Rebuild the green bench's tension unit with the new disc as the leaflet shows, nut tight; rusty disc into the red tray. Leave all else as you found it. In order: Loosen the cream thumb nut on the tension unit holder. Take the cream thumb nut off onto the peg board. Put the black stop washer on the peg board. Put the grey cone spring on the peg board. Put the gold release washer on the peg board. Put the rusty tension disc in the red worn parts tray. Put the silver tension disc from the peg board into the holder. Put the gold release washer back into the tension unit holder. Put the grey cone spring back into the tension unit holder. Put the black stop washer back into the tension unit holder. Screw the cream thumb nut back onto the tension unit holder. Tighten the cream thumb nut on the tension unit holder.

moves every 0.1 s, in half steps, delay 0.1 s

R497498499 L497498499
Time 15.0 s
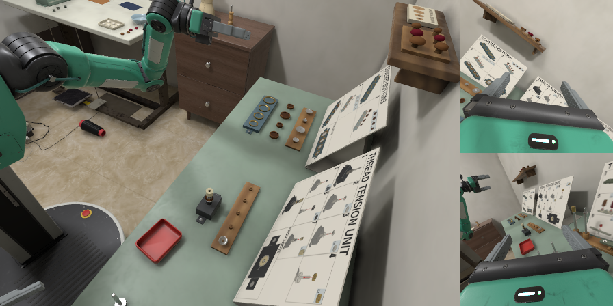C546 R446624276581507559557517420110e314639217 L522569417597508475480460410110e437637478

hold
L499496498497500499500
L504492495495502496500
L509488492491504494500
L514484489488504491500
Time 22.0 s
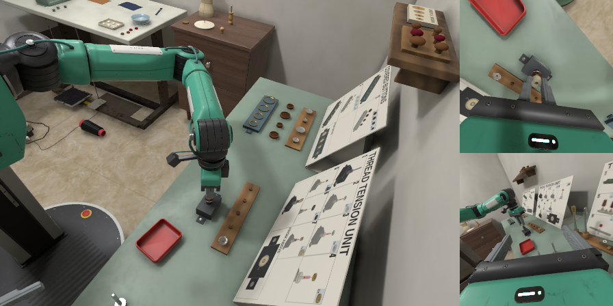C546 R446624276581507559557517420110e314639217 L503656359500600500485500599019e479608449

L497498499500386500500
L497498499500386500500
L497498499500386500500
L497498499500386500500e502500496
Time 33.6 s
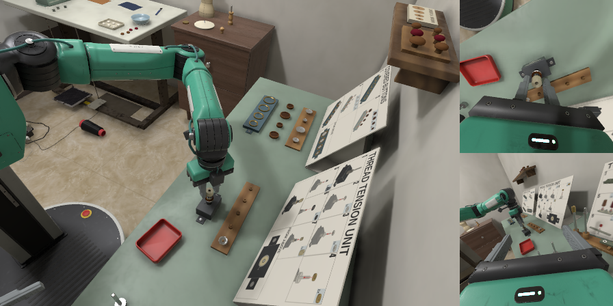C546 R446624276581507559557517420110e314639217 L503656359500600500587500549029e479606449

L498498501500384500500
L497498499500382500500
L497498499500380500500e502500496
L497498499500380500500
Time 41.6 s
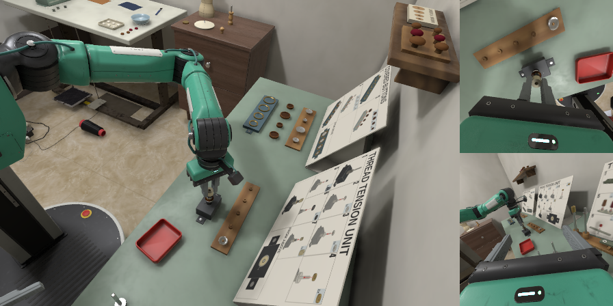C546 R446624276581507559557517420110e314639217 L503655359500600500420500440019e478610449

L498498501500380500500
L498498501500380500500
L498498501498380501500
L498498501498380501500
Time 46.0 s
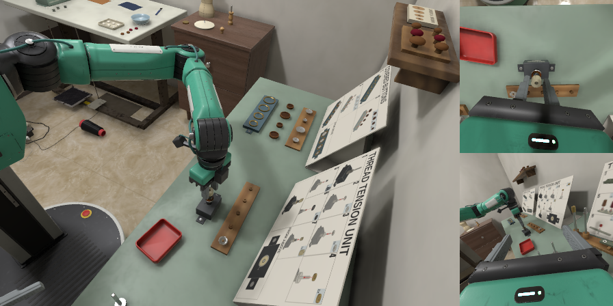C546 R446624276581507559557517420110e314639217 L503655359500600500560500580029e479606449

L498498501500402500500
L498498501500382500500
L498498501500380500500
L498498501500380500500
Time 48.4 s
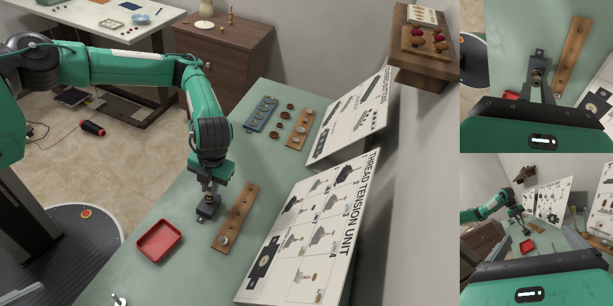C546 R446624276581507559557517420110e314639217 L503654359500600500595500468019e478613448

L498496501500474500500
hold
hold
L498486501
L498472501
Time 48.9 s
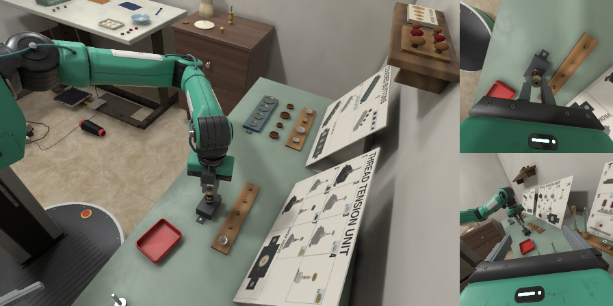C546 R446624276581507559557517420110e314639217 L503654359499600500599500489019e478614448

L498460501
L502456496500506500500
L520470478500536500500
L538488460500572500500
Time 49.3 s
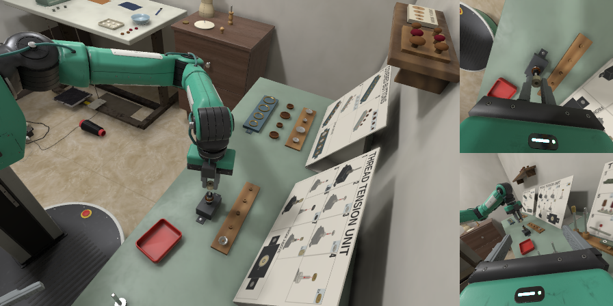C546 R446624276581507559557517420110e314639217 L504646359500600500599500484019e480612445

L546508453502594499500
L544518454499600498500
L541530460498602497500
L535538466498602497500
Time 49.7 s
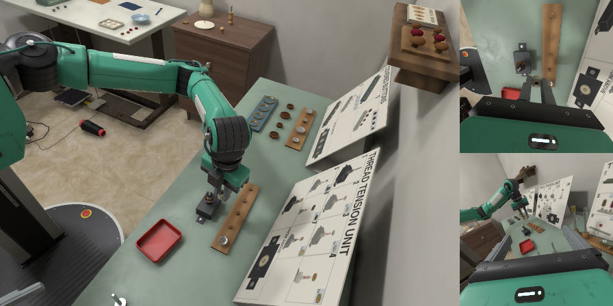C546 R446624276581507559557517420110e314639217 L512648350499600501574501432019e483614436

L529552470499604498500
L521564477499598498500
L511568488499574498500
L504560495499544498500
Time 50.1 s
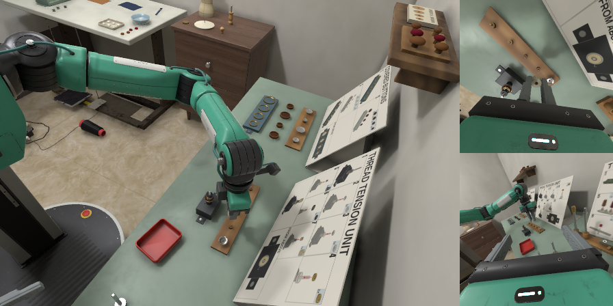C546 R446624276581507559557517420110e314639217 L519661343499600500502500400019e484617429

L499536498499520498500
hold
L498498501
hold
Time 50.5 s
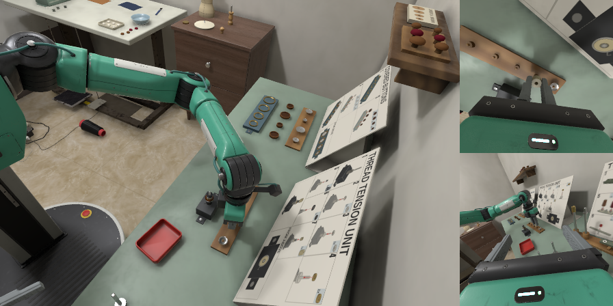C546 R446624276581507559557517420110e314639217 L519667343500600500488500401019e484619429

hold
L497500502
L495504503e502496499
L497506502
L497506499
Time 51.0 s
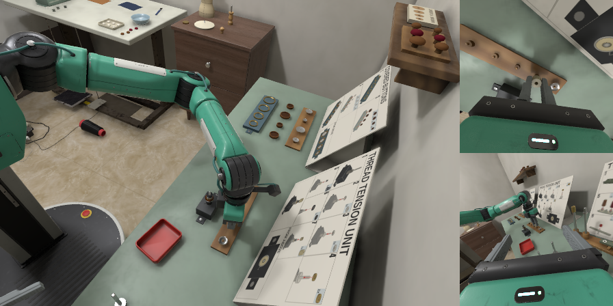C546 R446624276581507559557517420110e314639217 L519668343500600500489500401019e484618429

L497508499
L498508501
L498506501
L498506501
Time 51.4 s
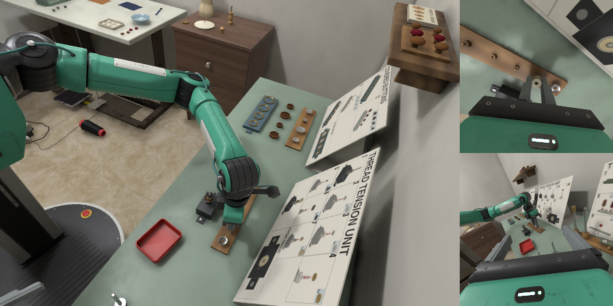C546 R446624276581507559557517420110e314639217 L519670343500600500489500401019e484619430

L498506501
L498506501
L498506501
hold
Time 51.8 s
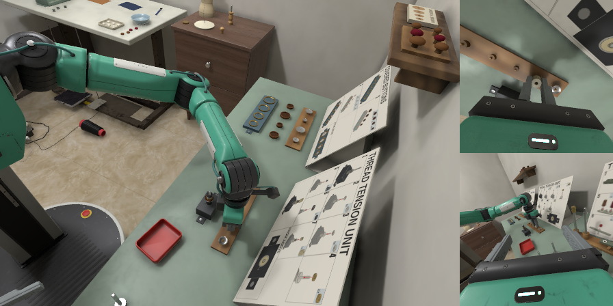C546 R446624276581507559557517420110e314639217 L519671343500600500489500401019e484619430

L500498500
L498498501
hold
hold
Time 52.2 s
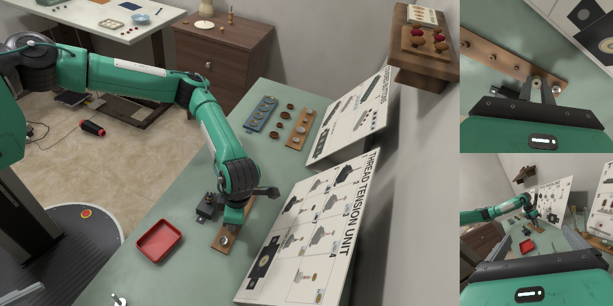C546 R446624276581507559557517420110e314639217 L519671343500600500489500401019e484619429

hold
hold
L497498499500500500515
hold
hold
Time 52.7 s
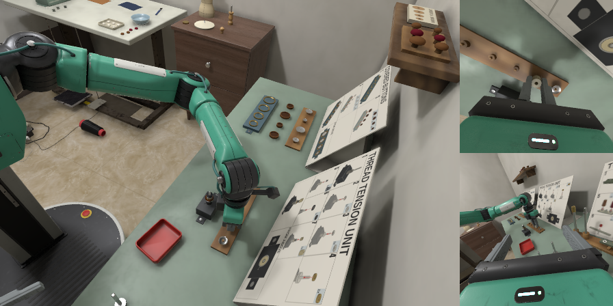C546 R446624276581507559557517420110e314639217 L519671343500600500489500401028e484619430

L498498501
hold
L498480501
L498456501
L495428503498512485500
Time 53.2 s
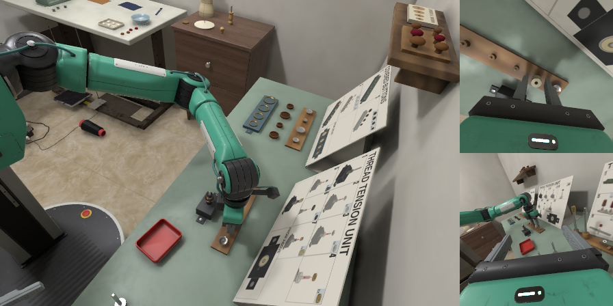C546 R446624276581507559557517420110e314639217 L519670343500600500489500401034e484619430

L489410509494526468500
L477410524488538451500
L462424538479548440500
L448454553475552440500
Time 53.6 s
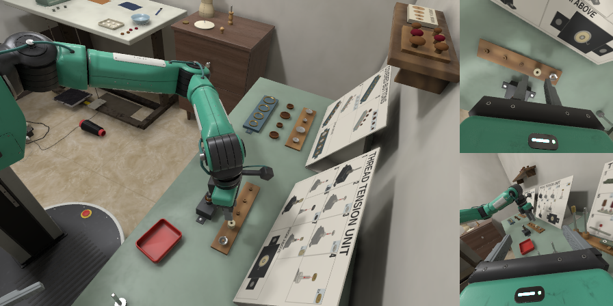C546 R446624276581507559557517420110e314639217 L516651346525596491468500405034e480610445

L442482562473548446500
L449510551480534463500
L464526529487518482500
L484524512494508494500
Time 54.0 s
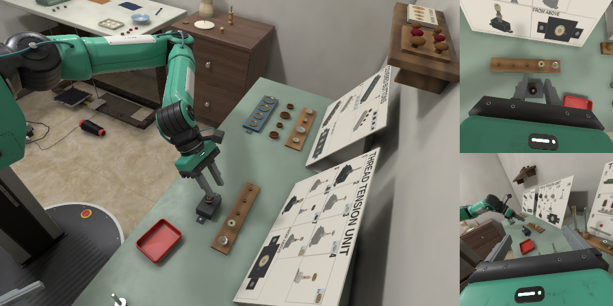C546 R446623276581507559557517420110e314639217 L505649357549580465442500419034e466601469

L495510503
hold
hold
L498498501500500500466
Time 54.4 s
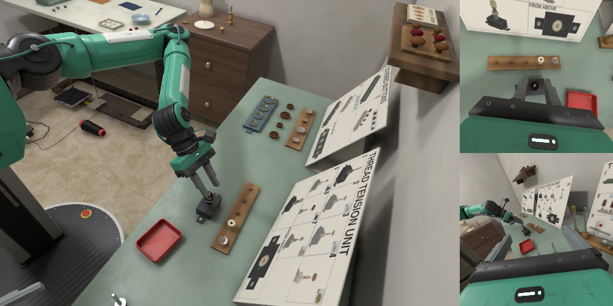C546 R446624276581507559557517420110e314639217 L504651358549579463440500420034e465600470

L498498501
hold
hold
hold
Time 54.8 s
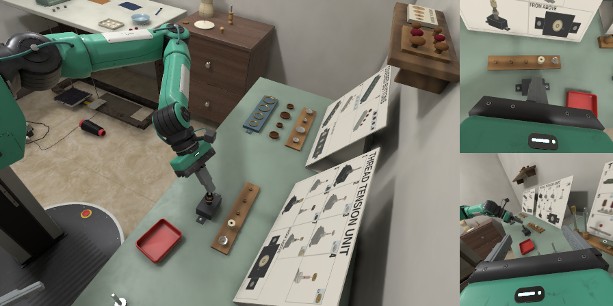C546 R446624276581507559557517420110e314639217 L504651358549579463440500420000e465600470

L498500501
L497504502
L497508502
L498508501
L498508501
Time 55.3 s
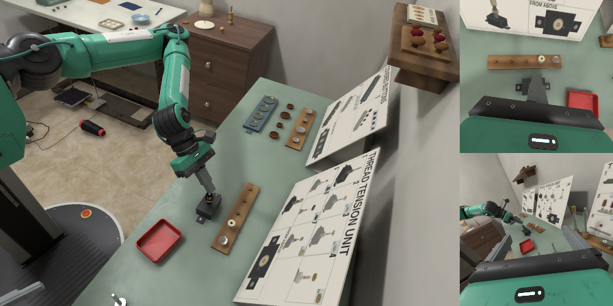C546 R446624276581507559557517420110e314639217 L504653358549579463440500420000e465600471

L498498501
hold
hold
hold
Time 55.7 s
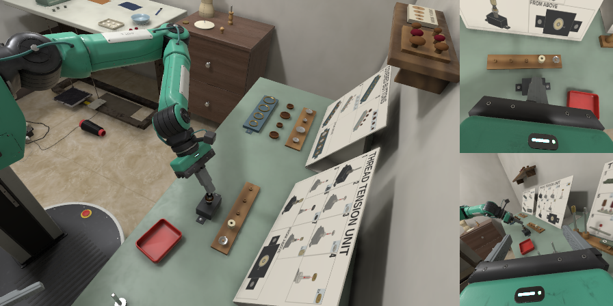C546 R446624276581507559557517420110e314639217 L504653358549579463440500420000e465600471

hold
hold
L497498499500500500534
hold
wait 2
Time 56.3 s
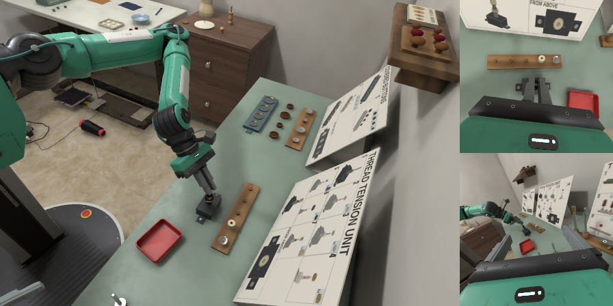C546 R446624276581507559557517420110e314639217 L504653358549579463440500420030e465600471

hold
L500506500
L500514500
L498518501
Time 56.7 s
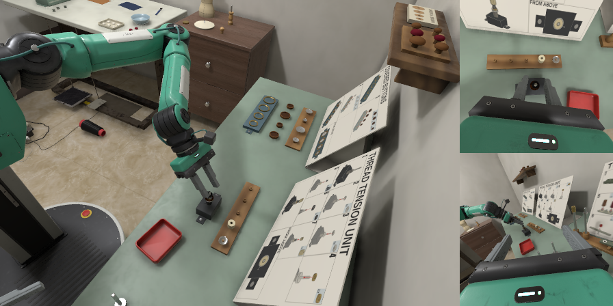C546 R446624276581507559557517420110e314639217 L504653358549579463440500420034e465600470

L497514499
L497508499
hold
hold
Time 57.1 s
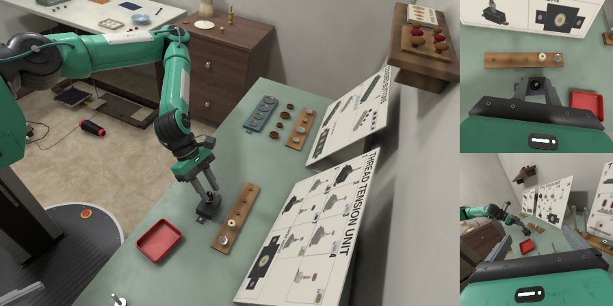C546 R446624276581507559557517420110e314639217 L504657358549579463440500420034e465601470

hold
L498496501500498500466
hold
hold
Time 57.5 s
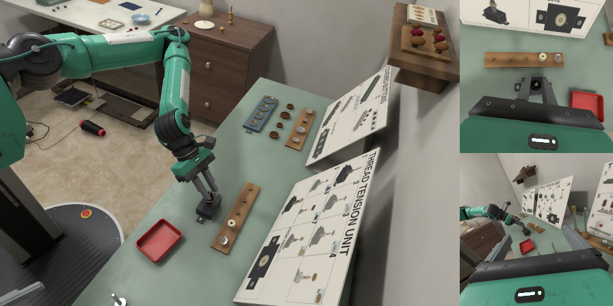C546 R446624276581507559557517420110e314639217 L504657358549579463441500419016e465602470

hold
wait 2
L498480501
L498458501
L498440501
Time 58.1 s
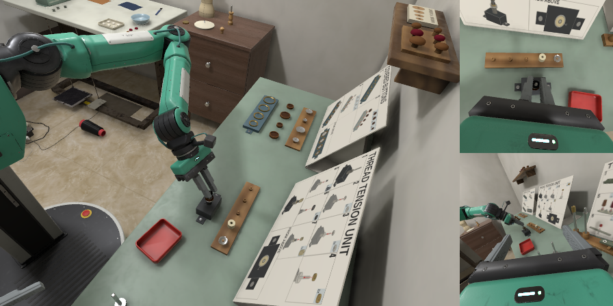C546 R446624276581507559557517420110e314639217 L504654358549579463441500419015e465601470

L504436502502502499500
L528454506500504500500
L557478512500506500500
L576506516500508500500
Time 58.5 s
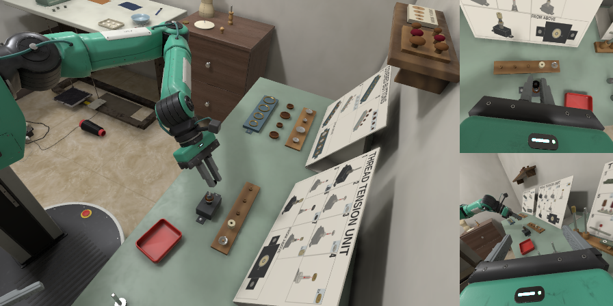C546 R446624276581507559557517420110e314639217 L509644359549579463439500420015e465598471

L582524518500512500500
L580538519499512498500
L573548516499512498500
L551564510499510498500
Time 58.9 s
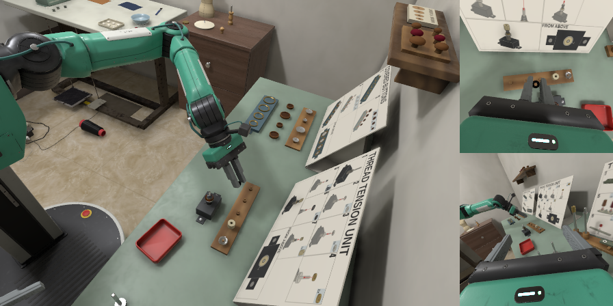C546 R446624276581507559557517420110e314639217 L528651363545579459432500426015e465599471

L530576507500508500500
L512568504
L501550502500502500500
L496526500
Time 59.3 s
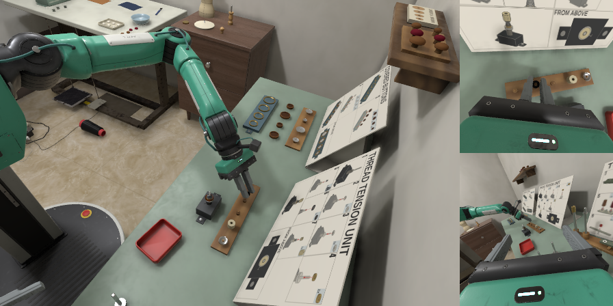C546 R446624276581507559557517420110e314639217 L532666364543579457429500429015e466603469

L497506499
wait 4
L497496499
hold
hold
hold
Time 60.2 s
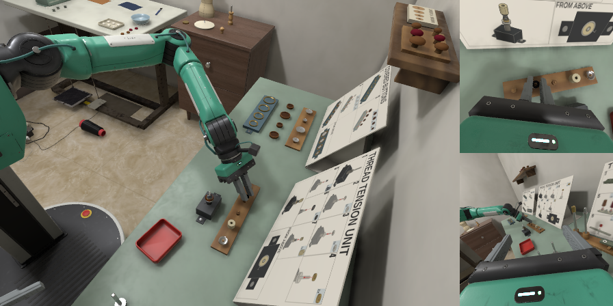C546 R446624276581507559557517420110e314639217 L532667364543579457429500429015e466604469

L496498500
L494502501
L495506503
L497508502
L498508501
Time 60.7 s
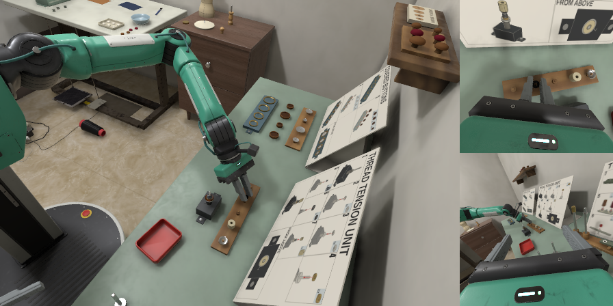C546 R446624276581507559557517420110e314639217 L531668364543579457429500429015e466604469

L497508499
L497508499
L497508499
L498508501
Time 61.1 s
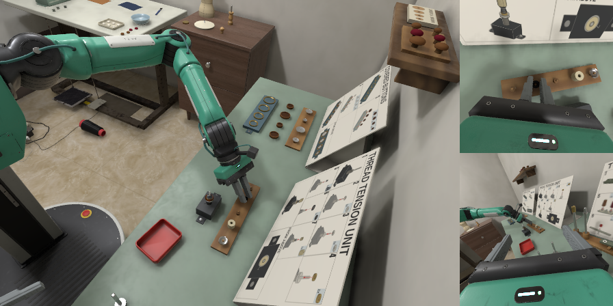C546 R446624276581507559557517420110e314639217 L531670364543579457429499429015e466604469

L498508501
L498506501
L498498501500500500500
hold
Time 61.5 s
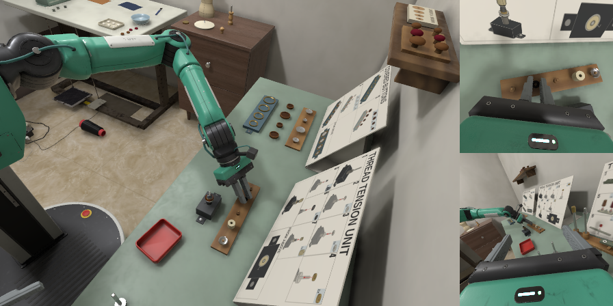C546 R446624276581507559557517420110e314639217 L531671364543579456429500429015e466605469

hold
hold
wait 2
L497498499500500500517
hold
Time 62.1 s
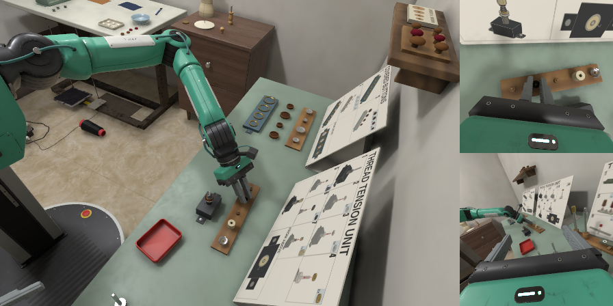C546 R446624276581507559557517420110e314639217 L531671364543579456429499429015e466605469

L498498501
hold
L498496501502500499500
L497480499
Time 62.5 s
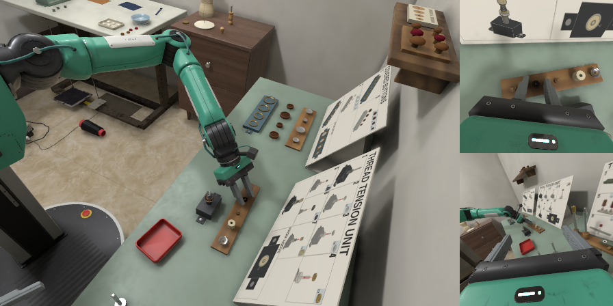C546 R446624276581507559557517420110e314639217 L531671365543579456429499429032e466605469

L497458499
L494432499
L489412497500496500500
L471410495500492500500
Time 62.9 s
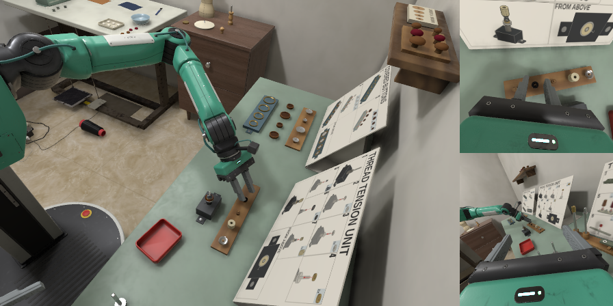C546 R446624276581507559557517420110e314639217 L531663364543579457429500429032e465602470

L451418490500490500500
L430444482500488500500
L414474478500488500500
L408500477500488500500
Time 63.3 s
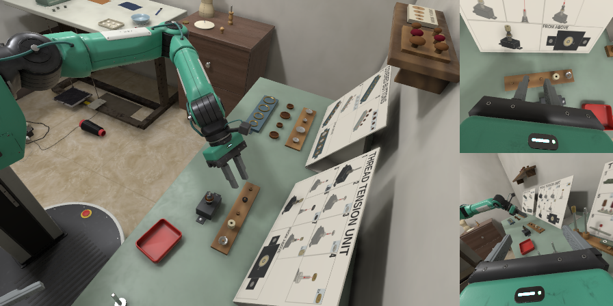C546 R446624276581507559557517420110e314639217 L520647362547579460435500424032e464599472

L412516479500490500500
L437530485500494500500
L470540493
L492534498
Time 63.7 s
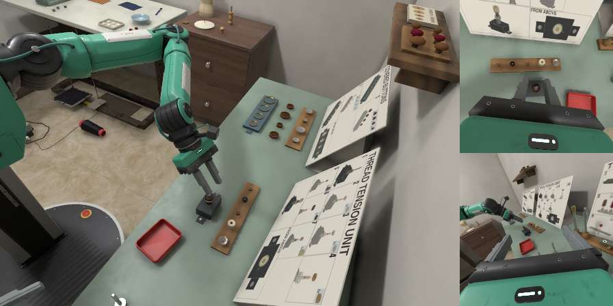C546 R446624276581507559557517420110e314639217 L505650358549579463440500420032e465601470

hold
hold
hold
L498508501
